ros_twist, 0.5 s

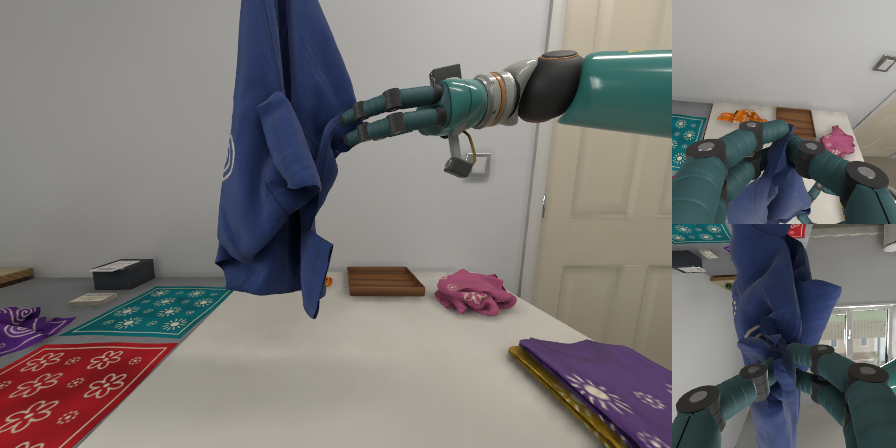R 504 -22 1177, -1 98 -20, -100 -2 0, 0, tips 0 -8 143, 12 9 145, -12 10 145. L 528 71 1424, 82 -16 -55, -9 -98 17, 0, tips 0 5 142, 12 -5 144, -12 -6 145. Base. Head 0 8. Camera 201 0 1105, 99 0 -14, 0 -100 0

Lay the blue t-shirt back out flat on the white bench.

right_twist: {linear: {x: 0.002, y: -0.031, z: 0.017}, angular: {x: -0.11, y: -0.05, z: -0.04}}
right_gripper: {position: 0.000}
right_thumb: {thumb_x: 0.000, thumb_y: 0.000, thumb_z: 0.000}
right_index: {index_x: 0.000, index_y: 0.000, index_z: 0.000}
right_middle: {middle_x: 0.000, middle_y: 0.000, middle_z: 0.000}
left_twist: {linear: {x: -0.002, y: 0.021, z: -0.010}, angular: {x: -0.07, y: 0.09, z: 0.02}}
left_gripper: {position: 0.000}
left_thumb: {thumb_x: 0.000, thumb_y: 0.000, thumb_z: 0.000}
left_index: {index_x: 0.000, index_y: 0.000, index_z: 0.000}
left_middle: {middle_x: 0.000, middle_y: 0.000, middle_z: 0.000}
cmd_vel: {linear: {x: 0.000, y: 0.000}, angular: {z: 0.000}}
head: {pan: 0.00, tilt: 0.00}
